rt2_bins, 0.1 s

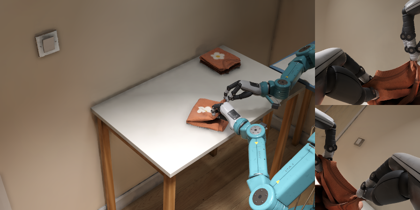R 529 -57 80, 68 38 -63, 61 19 77, 0, tips 13 50 123, 21 45 124, 3 53 127. L 540 52 77, 66 -40 -63, -61 20 -77, 0, tips 15 -38 125, 22 -51 126, 5 -50 125. Base. Camera 182 1312 1097, 35 -71 -60, -90 -44 0

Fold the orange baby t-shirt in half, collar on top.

0 126 128 125 129 127 128 255 128 128 128 128 128 128 128 128 128 126 128 126 127 127 128 255 128 128 128 128 128 128 128 128 128 128 128 128
